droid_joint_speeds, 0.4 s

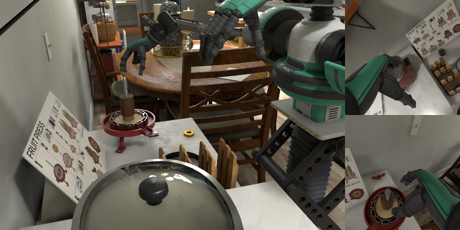R joints 79 71 -64 111 53 -79 95, 556 -327 281, 32 27 -91, 66 -75 1, 72, tips 15 3 125, 24 90 126, 6 90 125, -9 40 63, -21 39 58. L joints 124 69 -77 116 92 -98 47, 406 251 455, 0 0 -100, -100 0 0, 96, tips 15 12 123, 21 -106 124, 4 -106 125, -13 -107 122, -28 -104 102. Torso joints 313. Base. Camera 649 781 591, -20 -89 -42, -97 23 -3

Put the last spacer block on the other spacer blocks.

[0.20, -0.40, -0.10, 0.00, -0.02, -0.33, 0.05, 0.25, 0.000, 0.000, 0.000, 0.000, 0.000, 0.000, 0.000, 0.000, 0.000, 0.000, 0.000, 0.006, -0.001, -0.001, 0.003, 0.00, 0.01, 0.00, 0.01, 0.00, 0.00, 0.00, 0.00, 0.000, 0.000, 0.000, 0.000, 0.000, 0.000, 0.000, 0.000, 0.000, 0.000, 0.000, 0.000, 0.000, 0.000, 0.000, 0.002, 0.000, 0.000, 0.000]
